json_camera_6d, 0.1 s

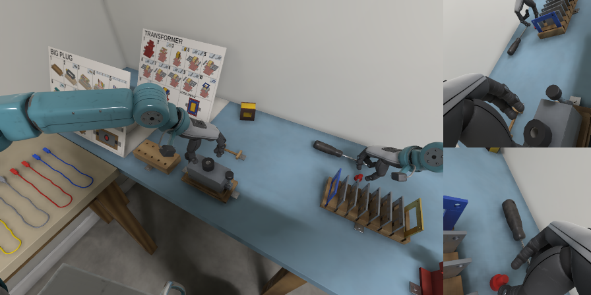R 456 78 648, 0 67 74, -17 -73 66, 15, tips 15 26 124, 16 68 125, 6 43 74. L -42 23 572, -1 67 74, -89 33 -30, 53, tips 16 -13 125, 24 -81 126, 6 -80 125. Base. Head 15 48. Camera 577, 0 -67 -74
{"right": {"position": [0.456, 0.078, 0.648], "rotation": [-0.985, 0.128, -0.112, -0.171, -0.729, 0.663], "gripper": 0.015, "thumb": [0.015, 0.026, 0.124], "index": [0.016, 0.068, 0.125], "middle": [0.006, 0.043, 0.074]}, "left": {"position": [-0.042, 0.023, 0.572], "rotation": [0.449, 0.667, -0.595, -0.894, 0.329, -0.305], "gripper": 0.053, "thumb": [0.016, -0.013, 0.125], "index": [0.024, -0.081, 0.126], "middle": [0.006, -0.080, 0.125]}, "base": [0.000, 0.000, 0.000], "head": [0.263, 0.838]}

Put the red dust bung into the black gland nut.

{"right": {"position": [0.455, 0.088, 0.657], "rotation": [-0.985, 0.129, -0.113, -0.171, -0.729, 0.663], "gripper": 0.015, "thumb": [0.015, 0.025, 0.124], "index": [0.015, 0.068, 0.125], "middle": [0.006, 0.043, 0.074]}, "left": {"position": [-0.042, 0.023, 0.572], "rotation": [0.449, 0.667, -0.595, -0.894, 0.329, -0.305], "gripper": 0.052, "thumb": [0.016, -0.013, 0.125], "index": [0.024, -0.081, 0.126], "middle": [0.006, -0.080, 0.125]}, "base": [0.000, 0.000, 0.000], "head": [0.263, 0.838]}
